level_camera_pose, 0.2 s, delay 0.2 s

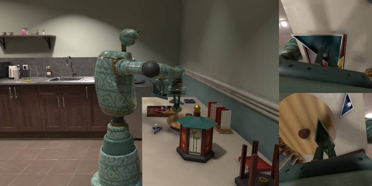R 244 350 1305, 0 100 -1, -98 0 20, 15. L 193 362 1740, 0 100 0, 94 0 -35, 15. Base. Camera 509, 0 20 98, 100 1 0
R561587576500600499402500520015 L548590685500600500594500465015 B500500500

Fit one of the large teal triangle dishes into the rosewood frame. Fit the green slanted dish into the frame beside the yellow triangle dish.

R561587576500600499402500520000 L534593669500600500566500425000
